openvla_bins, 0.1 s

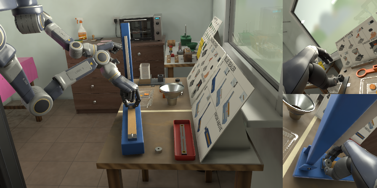R -46 46 1160, 7 93 37, 96 4 -27, 20, tips 13 29 124, 24 64 125, 6 63 125, -10 41 57, -21 41 52. L -110 -196 1409, 72 54 44, -63 77 8, 47, tips 15 -16 124, 23 -77 126, 6 -78 126, -10 -40 66, -22 -39 59. Base. Camera 554, -7 -93 -37

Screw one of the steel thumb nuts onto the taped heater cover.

128 128 128 126 92 115 62 128 127 128 128 129 128 128 129 128 128 128 128 128 128 128 128 128 128 128 128 128 123 128 128 128 128 128 128 128 128 128 128 128 128 128 128 128 128 128 128
